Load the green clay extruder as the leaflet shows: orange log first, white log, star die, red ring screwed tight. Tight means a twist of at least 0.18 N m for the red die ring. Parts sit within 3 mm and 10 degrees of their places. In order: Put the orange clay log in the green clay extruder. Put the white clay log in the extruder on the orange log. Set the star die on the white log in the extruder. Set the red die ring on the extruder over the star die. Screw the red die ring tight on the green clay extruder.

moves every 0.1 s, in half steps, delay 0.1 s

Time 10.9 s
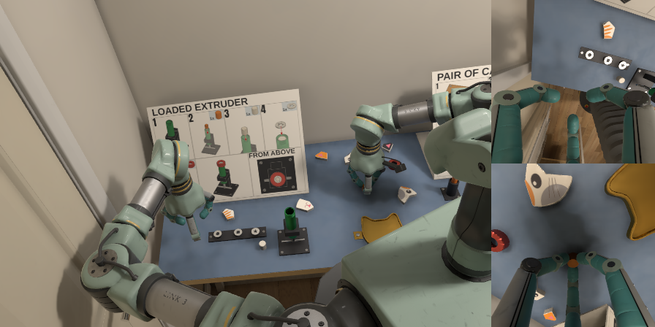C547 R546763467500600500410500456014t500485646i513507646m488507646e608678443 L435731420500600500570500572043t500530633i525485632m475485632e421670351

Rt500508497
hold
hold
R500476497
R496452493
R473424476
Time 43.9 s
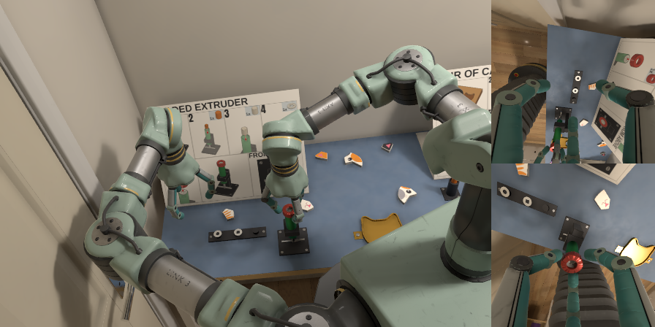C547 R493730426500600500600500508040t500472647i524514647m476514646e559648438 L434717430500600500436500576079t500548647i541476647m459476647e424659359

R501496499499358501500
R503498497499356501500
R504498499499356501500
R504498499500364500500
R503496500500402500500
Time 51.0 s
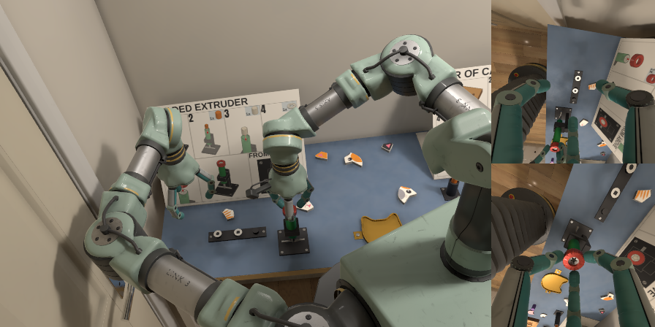C547 R494729426501600499507501600035t500474646i522515646m480513647e558642437 L434717430500600500436500576079t500548647i541476647m459476647e424659359

R501498499501566501500m505497499
R501498499501594501500m505497500
R503496497501618501500
R504496499500634500500t500505498i494497498m505497497
R504498499500642500500t500516494i482490491m517490489e506528506
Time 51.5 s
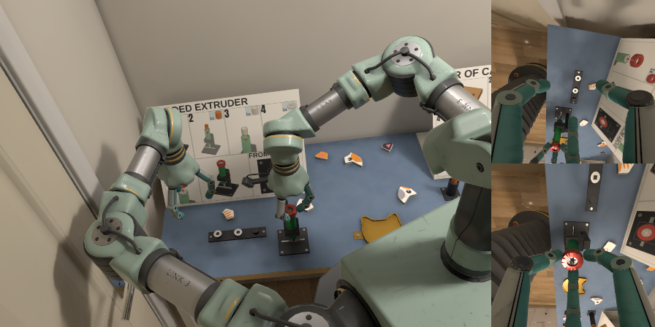C547 R494729426500600500560500580033t500473647i523513646m484510647e559644438 L434717430500600500436500576079t500548647i541476647m459476647e424659359

R503498500500644500500t500525488i472484483m527483480
R501498501500644500500t500527486i473484481m528482477
R503496503501644499500i475483483m527482478
R501496504501644499500i477482484
R503496506501644499500
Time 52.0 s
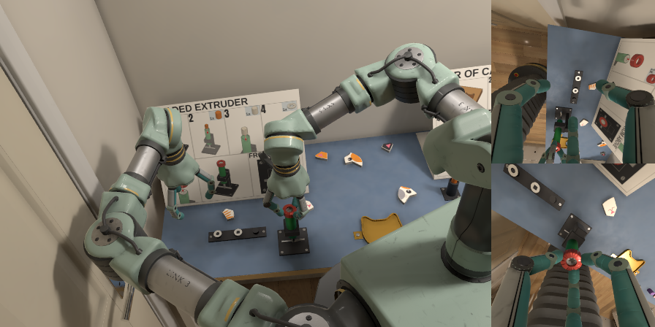C547 R494729425500600499600500490025t500475646i516512644m486509645e560649439 L433717430500600501435500576079t500548647i541476647m459476647e424659359

R504496507503644500500t500526487
R506496508503644500500
R507496510501646499500
R509496508501646499500
R510496510501646499500i479480484m528480478
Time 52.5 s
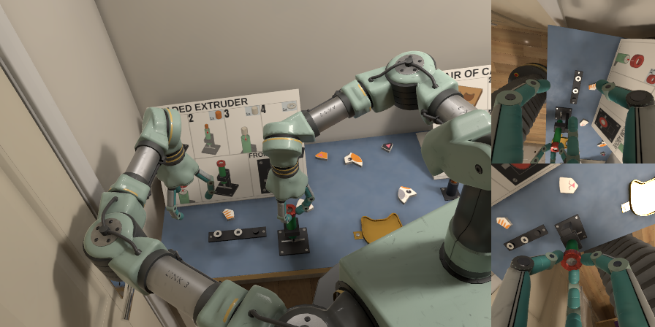C547 R493729424499600500543500410026t500475646i515513644m485510646e561654440 L433717430500600501435500576079t500548647i541476647m459476647e424659360

R511496508501646499500
R513496507501646499500e506538500
R514496506500646497500
R514496506500644497500
R516496504500644497500
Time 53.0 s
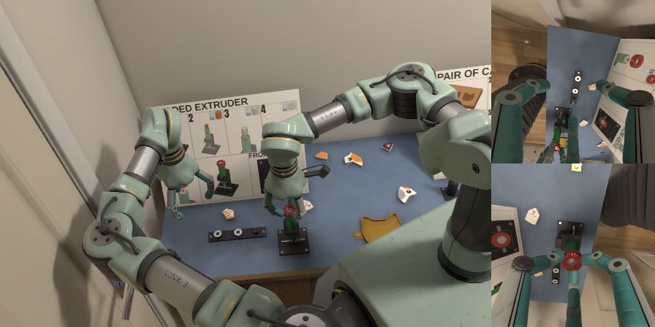C547 R492729425499600500445500417026t500476645i516513644m485510646e562662440 L433717430500600500436500576079t500548647i541476647m459476647e424659360

R517496503500646497500i479477482
R517496500500622497500
R517496500500578497500
hold
hold
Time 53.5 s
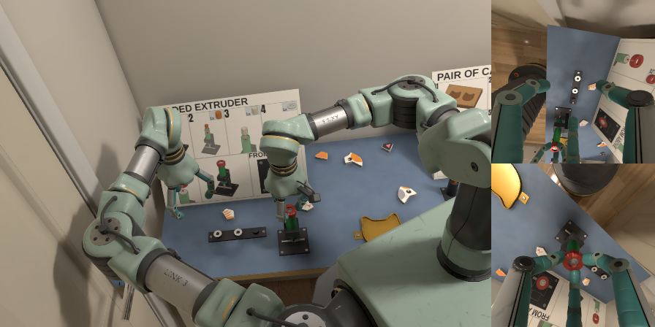C547 R493729426500600501401500485026t500478645i517514645m486512646e563667439 L433717430500600500436500576079t500548647i541476647m459476647e424659359

hold
hold
R517496494499488499500t500512495i486488493m515487491
R518498493497474497500t500501500i499500500m501500500
R518498493497446497500t500498500i501500500m499501500
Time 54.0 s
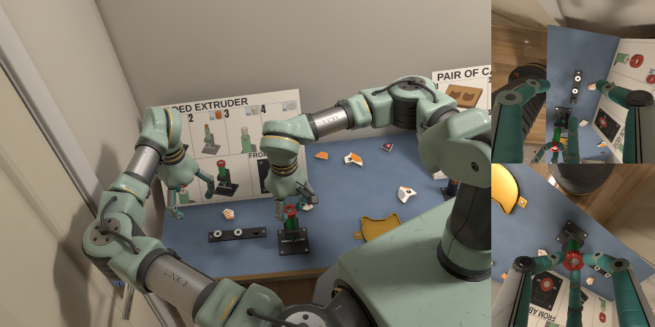C547 R493729426500600501401500484027t500478645i517516645m485513646e563667439 L433717430500600500436500576079t500548647i541476647m459476647e424659359

R515500493497420497500t500496500i503499500m499500499
R511500494499390499500i503498499
R507500496499368499500t500499500
R504500496499356499500m507498498
R504500496500352500500i500499500m509498497
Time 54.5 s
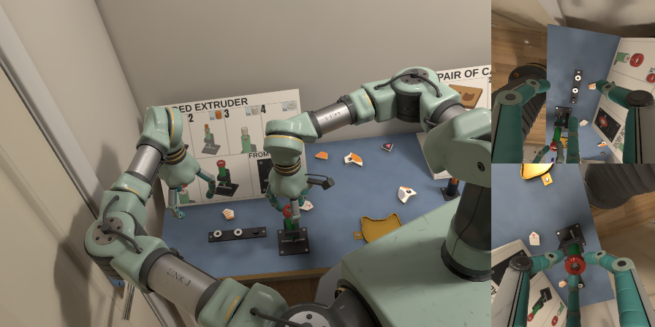C547 R494729426500600500439500420037t500475645i520516645m476515648e563661440 L434717430500600500436500577079t500548647i541476647m459476647e424659359

R506500494500350500500m511498497
R507498496500350500500m511498496
R508498497500350500500m512498496
R507498499500350500500m511498496
R506498500500350500500m510498497
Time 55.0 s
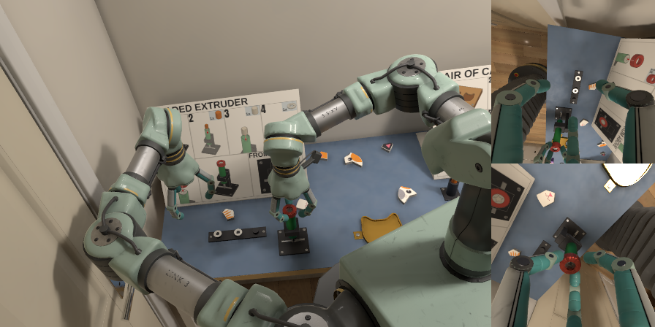C547 R494729425500600501539501408034t500474646i520516645m482516646e562654440 L433717430500600500436500576079t500548647i541476647m459476647e424659359

R506498500500350500500m509497497
R504498499500352500500t500503499m506496498
R503498497500354500500t500504499
R504498496500354500500t500506498m503496498
R504498496500354500500m501496499
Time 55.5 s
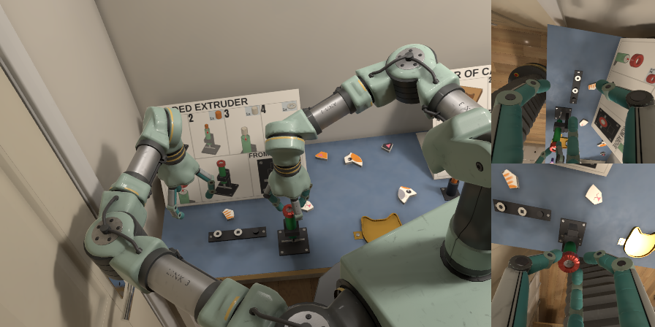C547 R494730426499600501599501490033t500472646i520516645m489515644e561648439 L433717430500600500436500576079t500548647i541476647m459476647e424659359

R506498494500352500500t500507498m499496500
R506498494499352499500t500508498m498496500
R507498496500352500500t500509497m497496500
R507498499500354500500m497497500
R506498500500354500500t500507498m497499501
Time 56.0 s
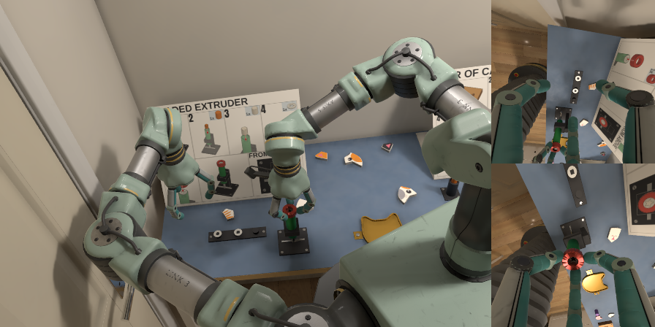C547 R494730425499600500558501582030t500476645i521516645m486511645e559643438 L433717430500600501435500576079t500548647i541476647m459476647e424659359

R504498501500362500500t500506498i499500500m497501501
R504496501500400500500i498499500m498503501
R506498500500446500500
R504498499t500503499
R504498499i497497499
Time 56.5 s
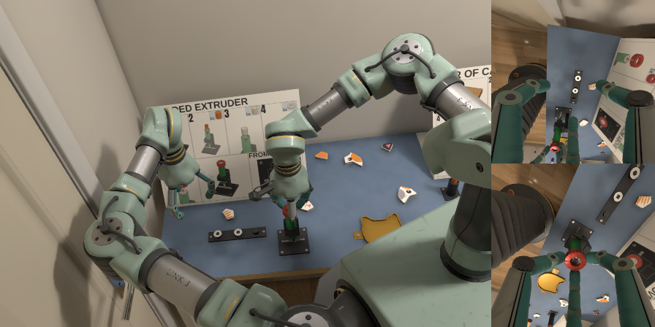C547 R495730425499600500497500600032t500478645i521518646m483513646e559641437 L434717430500600500436500576079t500548647i541476647m459476647e424659359

Rt500502499i496496499
Rt500501499
R504498499500506500500t500497502i503496501m501496501
R504498499500516500500t500496502i504496501
R504498499500538500500m502496501
R503498497500566500500m503497500
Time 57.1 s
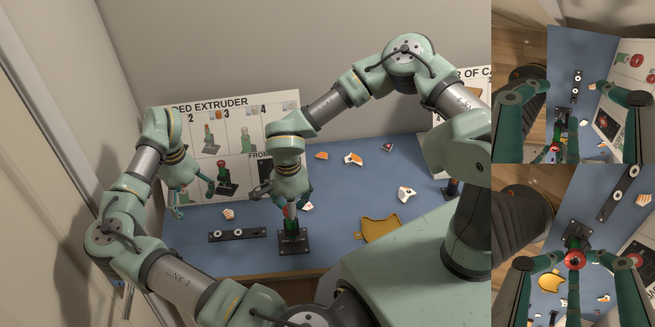C547 R495730426500600500505500600033t500475646i524516647m484510647e559641438 L434717430500600500436500576079t500548647i541476647m459476647e424659359

R503498497500594500500t500499500m504497500
R503498497500620500500m504497500
R504496499500634500500m505497500
R501496499500642500500t500510497i487493495m511493494
R501496499500644500500t500520491i475486487m522486483e504526504
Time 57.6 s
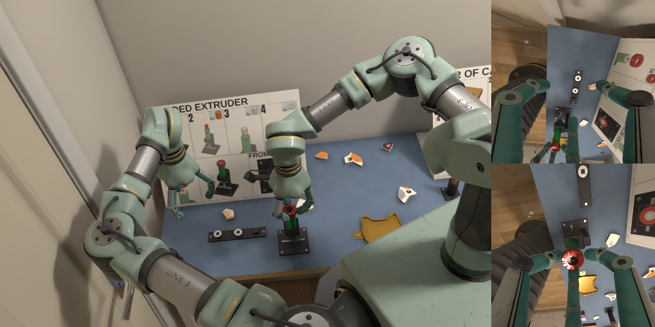C547 R495730425500600500576500565030t500473647i523513646m488509647e560644438 L434717430500600500436500576079t500548647i541476647m459476647e424659359

R500498500501646501500t500529485i468482479m529481474
R503496503503646500500i473483482
R503496506503646500500i475483484m527481477
R504496507501646499500t500527487i476482484
R507494510501648499500t500527486i477482484
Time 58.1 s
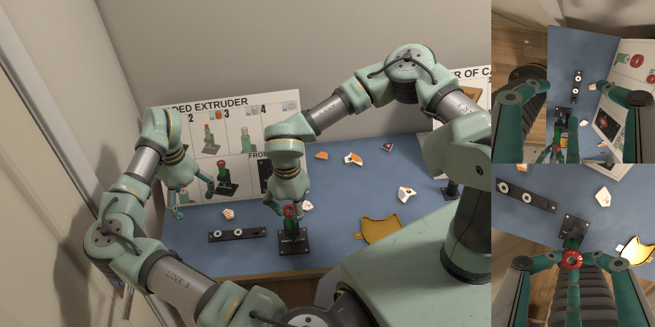C547 R494730424500600500595500468025t500474646i517512645m489507646e560649439 L433717430500600501435500576079t500548647i541476647m459476647e424659359

R510496510501648499500
R511496511501648499500
R513496510501648499500i480482485m529482475e509534503
R516496510501648499500i477483482m531483475e509536503
R517496508501648496500e503536500
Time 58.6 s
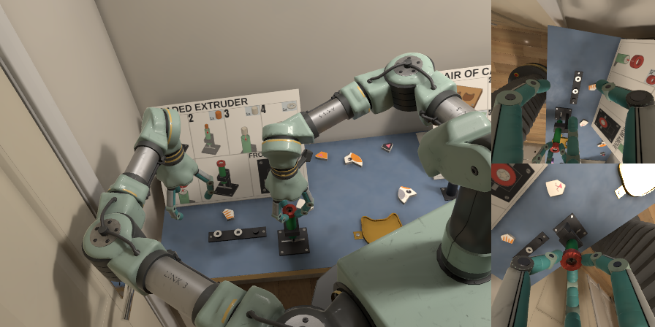C547 R492730424499600500520500402025t500475646i514514644m485507647e562655440 L433717430500600500435500576079t500548647i541476647m459476647e424659360

R518496507500648497500
R521496504499648496500
R521494501500648497500
R520494500499648496500
R520494497499648496500
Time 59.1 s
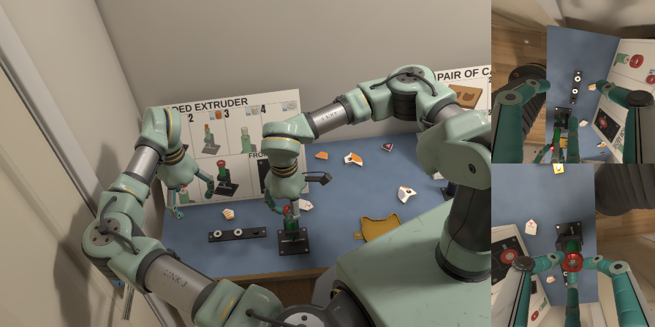C547 R493730426499600501425500434026t500478645i511518643m483509647e563662440 L433717430500600500436500576079t500548647i541476647m459476647e424659359

R520494497499624496500
R520494494499578496500
hold
R517494491497510497500
hold
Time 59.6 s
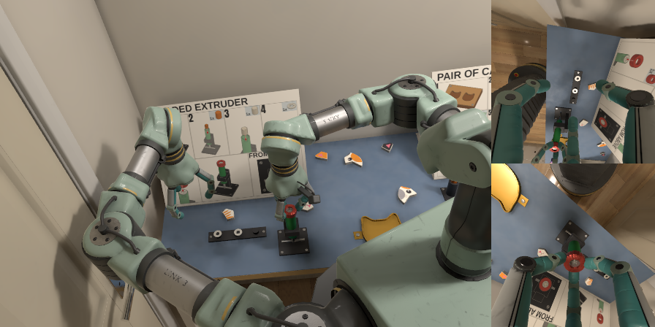C547 R493730426500600501401500484026t500480644i512520643m484511647e563666439 L433717430500600500436500576079t500548647i541476647m459476647e424659359

hold
R517494489497488497500t500516492i482484488m527483482
R518496487497474497500t500506498i494493497m510494496
R518496487499446496500t500499500i501500500m500501500
R514496489499418496500t500497500i503499500m500500499
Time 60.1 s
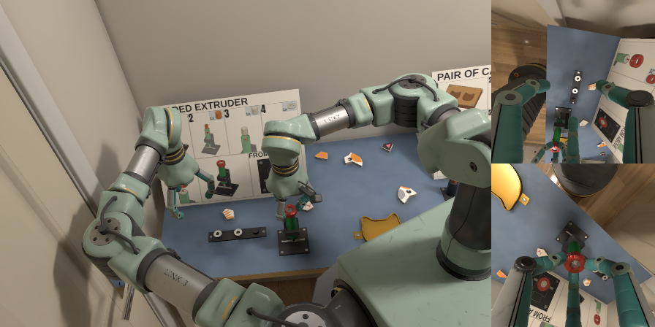C547 R494730426500600500404500473030t500481644i511523643m480512649e564665440 L433717430500600500436500576079t500548647i541476647m459476647e424659359

R511498491499390496500t500495500i505499500m501500498
R506500494499370499500t500497500m504499498
R504500496499360499500t500499500m507500498
R503500494499354499500t500501500i499499500m510500498
R506498494499354499500m511499497
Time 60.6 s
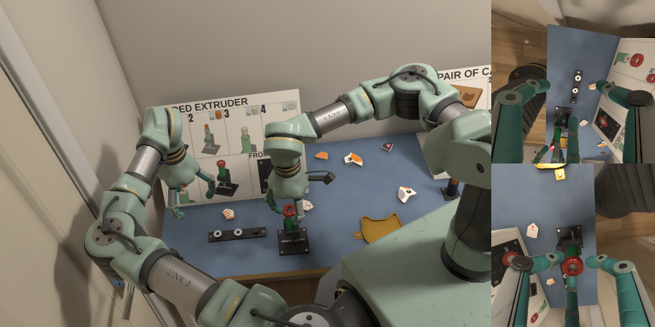C547 R495729425501600501450501414038t500477644i516522643m473513649e563660440 L434717430500600500436500576079t500548647i541476647m459476647e424659359

R507498496499354499500m512499497
R507498496500354500500m511499497
R506498497500354500500m509498497
R503498497500354500500m508497497
R503498497499354499500t500505499
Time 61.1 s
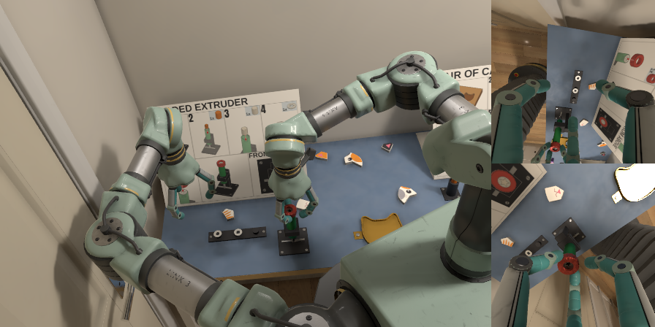C547 R495730425500600502558501418034t500473646i514521643m482515647e561652439 L434717430500600500436500576079t500548647i541476647m459476647e424659359

R503498494499356499500t500506498m505497498
R504498493497356500500t500507498m504496499
R506498491499356501500t500509497m502496499
R507498493499354501500m500497500
R507498496500354500500t500510496m498497500
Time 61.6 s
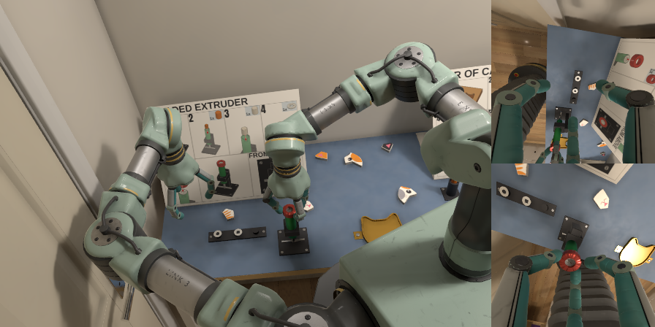C547 R494730425498600501600501508031t500473646i514521643m486512646e560647439 L433717430500600500435500576079t500548647i541476647m459476647e424659359

R508498497500356500500t500510496m497499501
R507498501500356500500t500510496m496501501
R507498501500356500500m496502501
R506498503500356500500m497502501
R504496501500356500500
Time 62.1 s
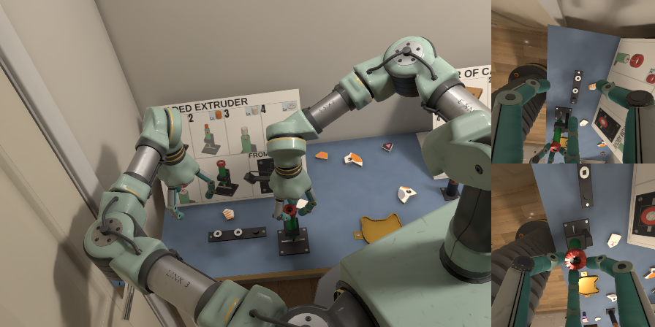C547 R495730424499600500544501590031t500479644i515522644m481512647e559643438 L434716430500600500436500576079t500548647i541476647m459476647e424659359

R504496501500356500500t500505498
R503496500500364500500
R503498497500402500500t500503499i500496500
Rt500502500i500495500
Rt500501500i500494500
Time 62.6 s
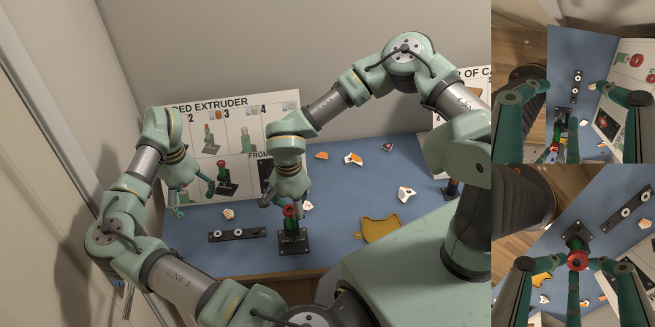C547 R495730425500600499464501593031t500482643i514525644m481513647e558640437 L434717430500600500436500576079t500548647i541476647m459476647e424659359

Rt500499500i500493500
Rt500498500i500492500
hold
Rt500497501i500491500
Ri500491499
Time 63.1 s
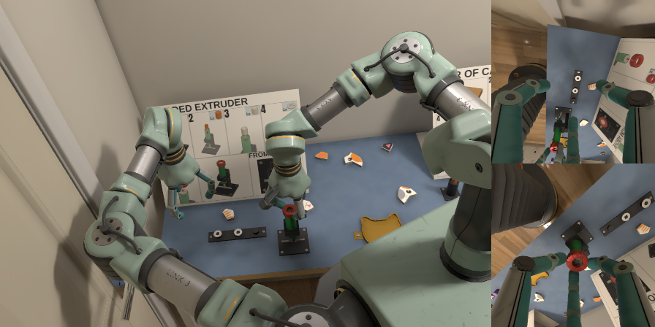C547 R495730425500600499462501593032t500480643i515524644m481513647e558640437 L433717430500600500436500576079t500548647i541476647m459476647e424659359

Rt500498501i499490499
Ri499490499
Rt500500502i509487502m505496499
R506498494500512500500t500500502i509490502
R506498494500528500500t500501502i507492502
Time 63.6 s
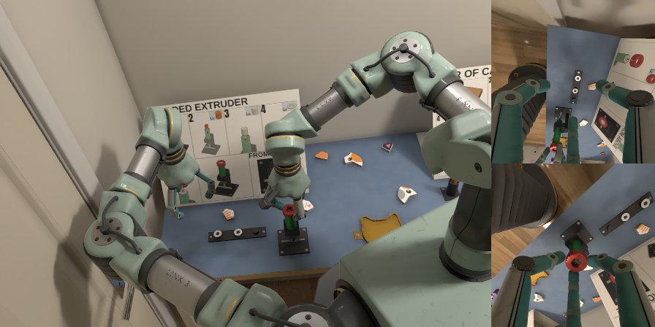C547 R495730425499600499463500593032t500478646i523518647m483511647e558640437 L433717430500600500436500576079t500548647i541476647m459476647e424659359

R506498494500556500500t500503501i502496500m500499500
R504498496499584501500t500504501
R506498497499612501500t500505500
R504498499500630500500t500506500
R504498501500640500500t500506497i491496497m508496496
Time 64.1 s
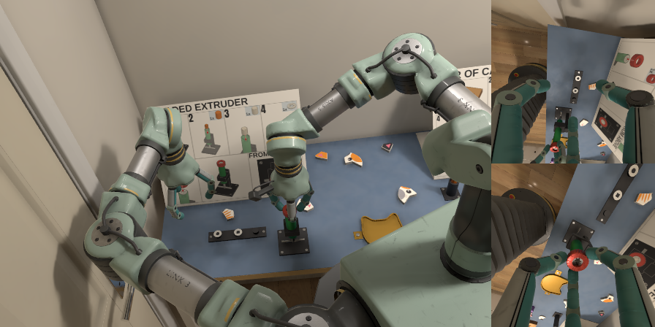C547 R495729424499600499522501597031t500481648i528515647m483510647e559642438 L433716430500600501436500576079t500548647i541476647m459476647e424659359

R504498501500642500500t500516491i477489490m520489488
R503498503500644500500t500525485i466482481m529483479
R504498504501644499500t500528483i465482479m527485480
R506498506501644499500m525487481
R509498508501646499500m525488482e504526504
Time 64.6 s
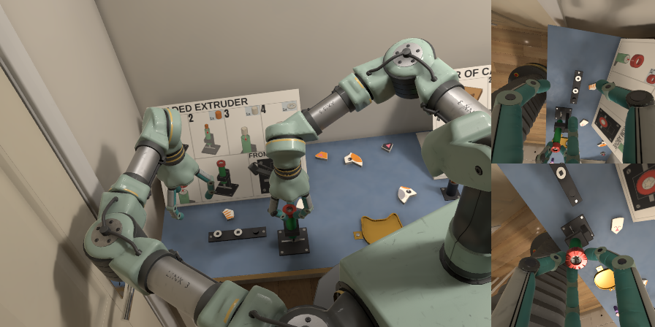C547 R494730423499600500595501532024t500481647i525513646m489505644e560645438 L433717430500600501435500576079t500548647i541476647m459476647e424659359

R511498508501646499500i467483480e504528504
R513496510501646499500e504530504
R517498508501646499500i470482482m526490482
R518498507500640497500i470482481m528488480
R520498505500614497500
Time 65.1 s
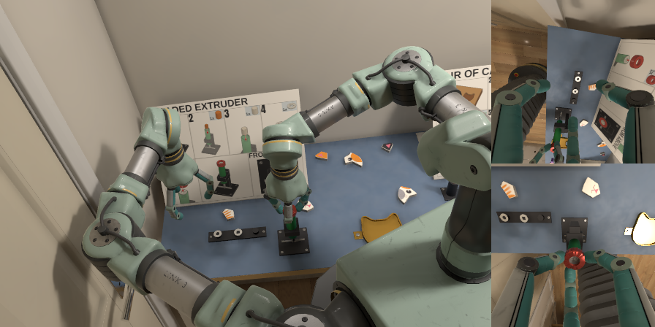C547 R492730424498600501577502436025t500478648i520515645m485501644e561651439 L433717430500600500435500576079t500548647i541476647m459476647e424659360

R521498504499584496500
R524498501499562496500
R523498500499552496500
R523496497499550496500
R521496496499556496500
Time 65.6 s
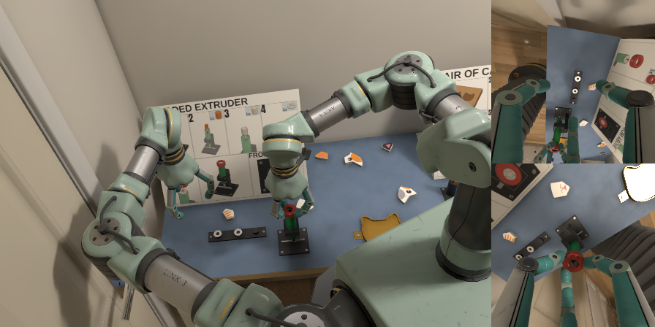C547 R493730425499600501537502407026t500478647i511519643m481496645e562653440 L433717430500600500436500576079t500548647i541476647m459476647e424659359

R521498496499582496500
R520498494499612496500
R520498494499634496500i484477485m535495478
R518496493497642497500
R517496491497644497500
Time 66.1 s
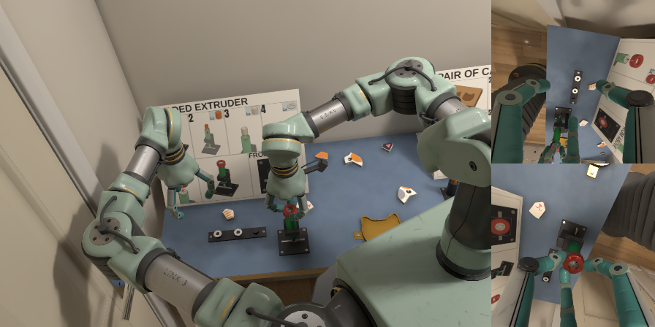C547 R493730426500600502463502407027t500481647i508522642m479495645e562658440 L433717430500600500436500576079t500548647i541476647m459476647e424659359

R515496490497644497500
R514496489496644499500
R513494487497634500500t500524485m533497480
R508492489499594501500t500523486i489468487m520505492
Ri490466487m519506493
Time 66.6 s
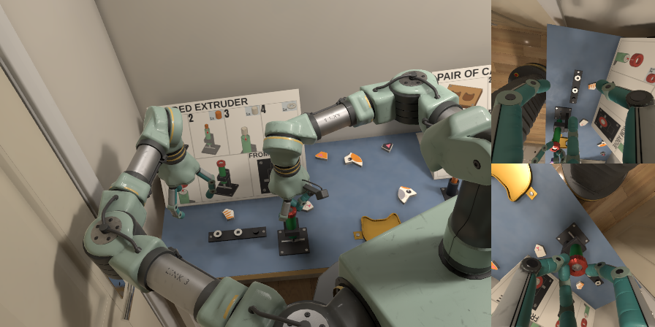C547 R495730426501600500403501478022t500486645i504528641m491489638e564665439 L434717430500600500436500577079t500548647i541476647m459476647e424659359

R506492491499516499500
Rt500521487i490464485m523503487
hold
Rt500520488i489466485m522501487
R503494491t500510495i492484494m509499495
R500492492497496503500t500499500i500500501m500500501
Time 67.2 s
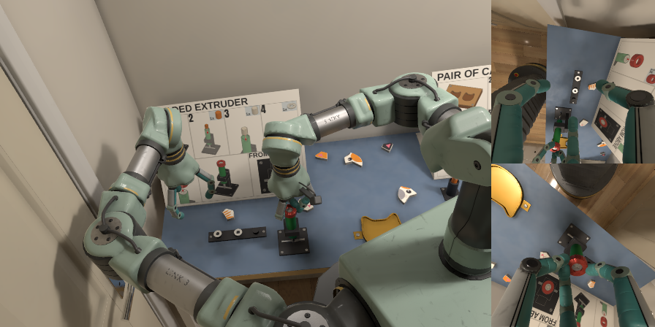C547 R495730425502600500401502485022t500486645i504528641m490489639e563666439 L433717430500600500436500576079t500548647i541476647m459476647e424659359

R496492493499494504500t500499500i502501500m499501500
R494492494499490504500t500498499i503502500m498503500
R494494497500484503500t500498499i504502500m498504500
R494496500499476501500t500492500i512499503m487511504
R496496499499454501500t500489501i513497504m484521507
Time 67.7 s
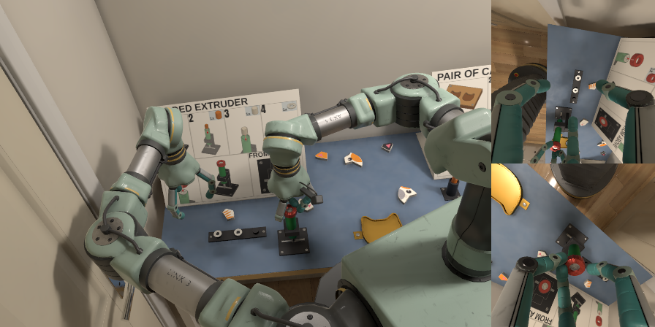C547 R494729425500600499402500478031t500480645i509530642m485488638e563665439 L434716430500600500436500576079t500548647i541476647m459476647e424659359

R496498499499428501500t500490501i512492503m483530508
R499500496500398500500i509489502m485531507
R501500496500374500500i507490501m490523503
R504496499501358501500i505494501m501505501
R504496499499352501500i503497501m506496500
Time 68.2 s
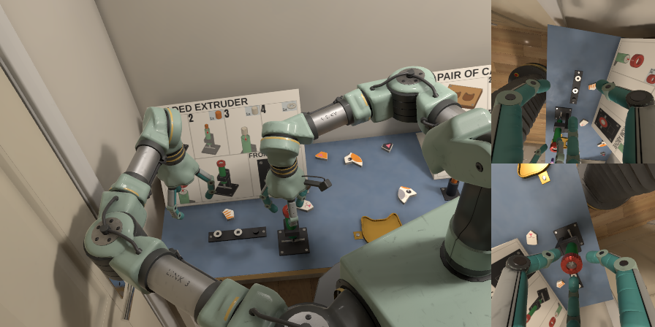C547 R493730425501600499440500420051t500470646i524516646m466523647e561660439 L433717430500600500436500576079t500548647i541476647m459476647e424659359

R503496500499350501500m508492500
R501496499499350501500t500500501
R501496499499350501500
R501496499500350500500
R504498499500348500500
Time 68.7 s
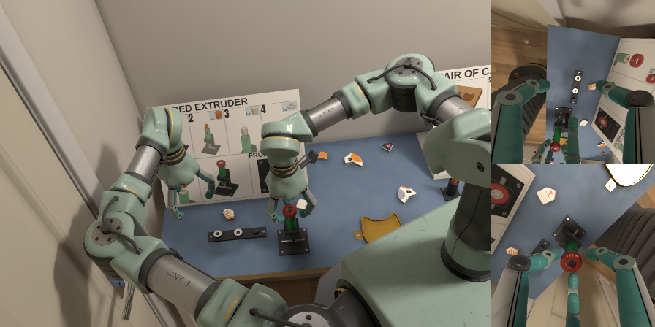C547 R493730425501600500542499409045t500470647i526515647m474515647e560653439 L434717430500600500436500576079t500548647i541476647m459476647e424659359

R504498499500348500500
R504498499499348501500
R504496499499350501500
R504496499499350501500
R503496497499350501500
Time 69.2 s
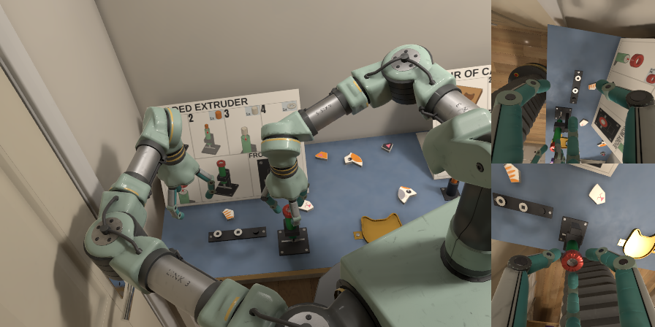C547 R493730425501600501599499485045t500470647i526515647m474515647e559648438 L434717430500600500436500576079t500548647i541476647m459476647e424659359

R501498499500350500500
R501498499500350500500
R503498500501348501500
R504496499499348501500
R504498499499348501500
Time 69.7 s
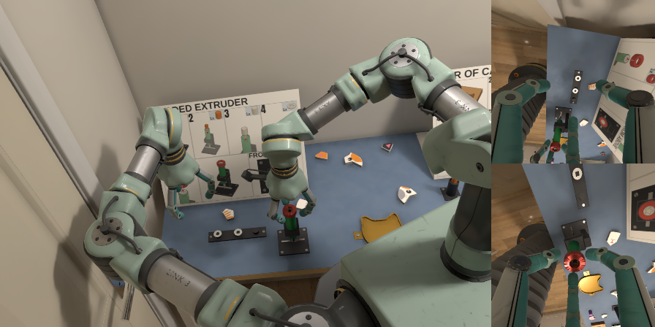C547 R493730425500600501551499586045t500470647i526515647m474515647e557643437 L433717430500600500436500576079t500548647i541476647m459476647e424659359

R503496500499350501500
R503498500500350500500
R504498499500350500500
R504496499500348500500
R504496499500350500500
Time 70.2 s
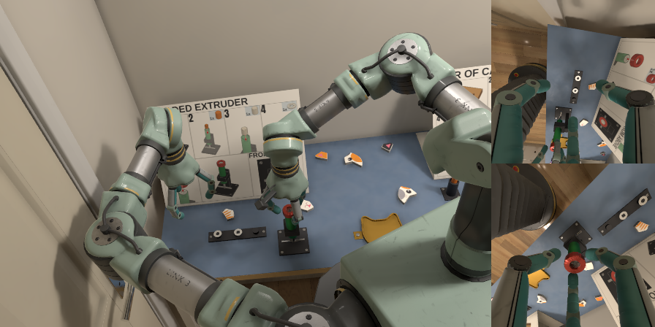C547 R493730425499600500448500585045t500470647i526515647m474515647e557640436 L434717430500600500436500576079t500548647i541476647m459476647e424659359

R501496499500378500500
R501498499500426500500
hold
hold
R504498499
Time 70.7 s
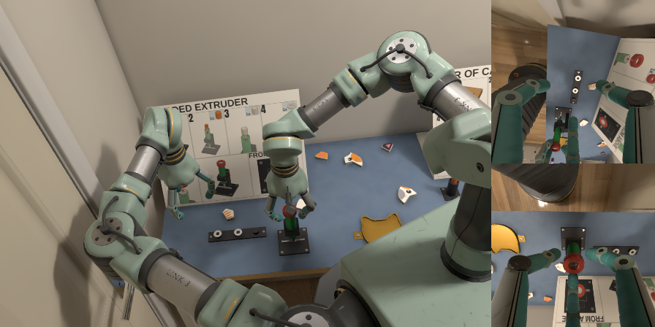C547 R493729425499600500411500546045t500470647i526515647m474515647e556639436 L434717430500600500436500576079t500548647i541476647m459476647e424659359

hold
Rt500506500i496497500m505497500
R504498501500506500500
R504500504500514500500t500506500i496497500
R504500504500528500500t500506500i495498500
R504498501500544500500t500506500i495498500m500500499
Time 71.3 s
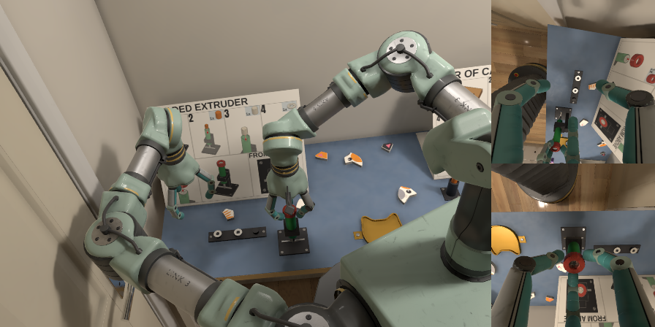C547 R493730425500600500413500550034t500476647i522513647m478512647e556639436 L434717430500600500436500576079t500548647i541476647m459476647e424659359

R503498500500576500500t500506500i499500500m499501500
R503498500500604500500t500507497i491495496m508495497
R503498500500626500500t500516491i478488488m521488490
R501498501501634499500t500524485i467483478m530482480
R501496501501636499500t500526485i465483477m529483480
